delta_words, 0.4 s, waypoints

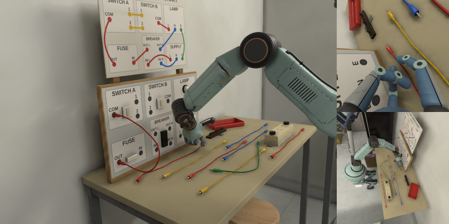R 114 387 1119, 30 71 64, -30 71 -64, 26, tips 0 28 102, 15 9 147, -14 9 146. Base. Camera 425, -1 21 98, 100 6 0

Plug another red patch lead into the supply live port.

R right 13 down 18 away 27 ccw 1 open 1t500500499i500500500m499501500 B500500500
